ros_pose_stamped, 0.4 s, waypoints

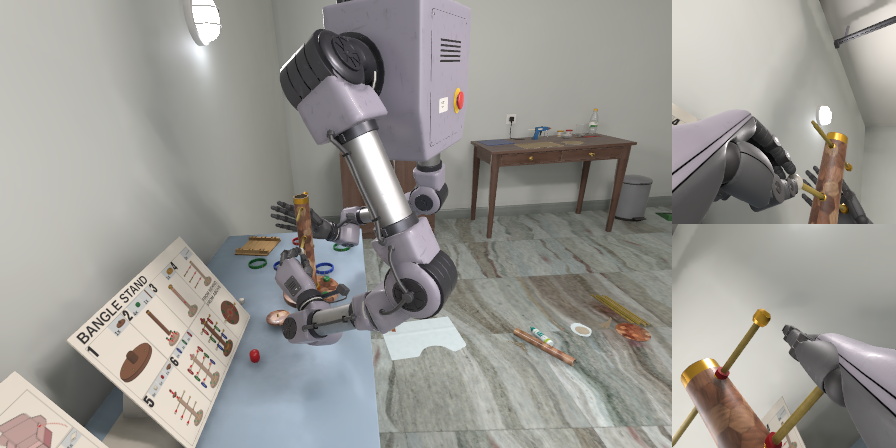R 388 -92 985, -10 97 23, 90 -1 44, 28, tips 55 104 74, 30 141 100, 5 154 102, -20 144 98, -44 123 85. L 277 43 961, 51 -86 0, -61 -36 -71, 4, tips 15 -37 124, 21 -56 126, 5 -55 125, -11 -40 66, -27 -37 60. Base. Camera -292 719 1380, 51 -78 -36, -85 -53 -7
right_pose: {position: {x: 0.3881, y: -0.0919, z: 0.9847}, orientation: {x: -0.298, y: -0.544, z: -0.646, w: 0.444}}
right_gripper: {position: 0.0284}
right_thumb: {thumb_x: 0.0552, thumb_y: 0.1036, thumb_z: 0.0741}
right_index: {index_x: 0.0299, index_y: 0.1406, index_z: 0.1004}
right_middle: {middle_x: 0.0050, middle_y: 0.1535, middle_z: 0.1018}
right_ring: {ring_x: -0.0201, ring_y: 0.1444, ring_z: 0.0979}
right_little: {little_x: -0.0444, little_y: 0.1228, little_z: 0.0848}
left_pose: {position: {x: 0.2766, y: 0.0427, z: 0.9608}, orientation: {x: 0.432, y: -0.558, z: 0.703, w: 0.087}}
left_gripper: {position: 0.0041}
left_thumb: {thumb_x: 0.0146, thumb_y: -0.0367, thumb_z: 0.1243}
left_index: {index_x: 0.0212, index_y: -0.0560, index_z: 0.1255}
left_middle: {middle_x: 0.0050, middle_y: -0.0555, middle_z: 0.1254}
left_ring: {ring_x: -0.0113, ring_y: -0.0404, ring_z: 0.0656}
left_little: {little_x: -0.0270, little_y: -0.0375, little_z: 0.0597}
base: {forward: 0.0000, left: 0.0000, turn_left: 0.000}

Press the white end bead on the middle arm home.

right_pose: {position: {x: 0.3881, y: -0.0918, z: 0.9847}, orientation: {x: -0.298, y: -0.544, z: -0.647, w: 0.444}}
right_gripper: {position: 0.0296}
right_thumb: {thumb_x: 0.0551, thumb_y: 0.1038, thumb_z: 0.0741}
right_index: {index_x: 0.0300, index_y: 0.1436, index_z: 0.0974}
right_middle: {middle_x: 0.0050, middle_y: 0.1531, middle_z: 0.1020}
right_ring: {ring_x: -0.0203, ring_y: 0.1439, ring_z: 0.0982}
right_little: {little_x: -0.0442, little_y: 0.1238, little_z: 0.0841}
left_pose: {position: {x: 0.2779, y: 0.0409, z: 0.9608}, orientation: {x: 0.432, y: -0.558, z: 0.703, w: 0.087}}
left_gripper: {position: 0.0000}
left_thumb: {thumb_x: 0.0147, thumb_y: -0.0410, thumb_z: 0.1244}
left_index: {index_x: 0.0204, index_y: -0.0517, index_z: 0.1255}
left_middle: {middle_x: 0.0050, middle_y: -0.0516, middle_z: 0.1255}
left_ring: {ring_x: -0.0116, ring_y: -0.0409, ring_z: 0.0654}
left_little: {little_x: -0.0270, little_y: -0.0374, little_z: 0.0598}
base: {forward: -0.0002, left: -0.0001, turn_left: 0.000}
